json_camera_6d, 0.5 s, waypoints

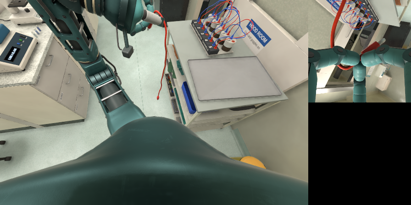R -3 -244 330, 57 -33 75, -76 -57 32, 4, tips 0 -9 138, 10 6 134, -8 5 138. Base. Head 0 63. Camera 1563, 0 -45 -89
{"arm": {"position": [-0.003, -0.244, 0.330], "rotation": [-0.325, 0.751, 0.576, -0.756, -0.572, 0.319], "gripper": 0.004, "thumb": [0.000, -0.009, 0.138], "index": [0.010, 0.006, 0.134], "middle": [-0.008, 0.005, 0.138]}, "base": [0.000, 0.000, 0.000], "head": [-0.001, 1.099]}

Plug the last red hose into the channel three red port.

{"arm": {"position": [-0.001, -0.244, 0.330], "rotation": [-0.325, 0.751, 0.575, -0.757, -0.571, 0.318], "gripper": 0.000, "thumb": [0.000, -0.003, 0.134], "index": [0.010, 0.006, 0.134], "middle": [-0.001, 0.001, 0.133]}, "base": [-0.010, -0.001, 0.134], "head": [0.001, 1.098]}
